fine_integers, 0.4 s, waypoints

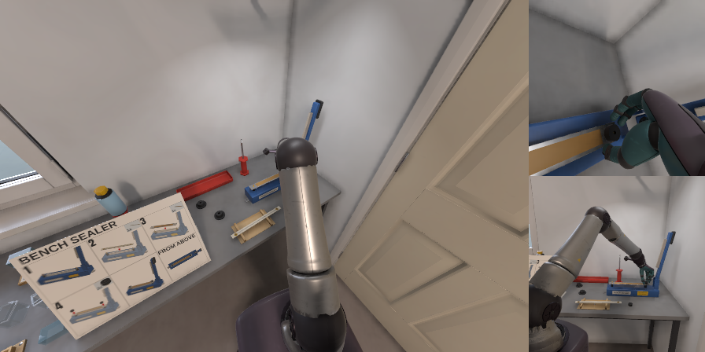R 706 -224 836, -8 -15 -98, 89 -46 0, 36, tips 15 22 125, 24 72 126, 6 73 126, -10 40 66, -21 40 59. Base. Camera 23 128 1461, 71 -22 -67, -29 -96 0
70630,-22397,83584,26047,15754,-2327,3610,1485,2155,12474,2369,7247,12557,603,7284,12577,-993,4014,6570,-2121,3959,5907,0,0,0

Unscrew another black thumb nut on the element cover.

70631,-22402,83600,26000,15725,-2239,1784,1492,3172,12477,2372,6208,12564,602,6244,12584,-998,4007,6573,-2092,3961,5907,-12,-2,0
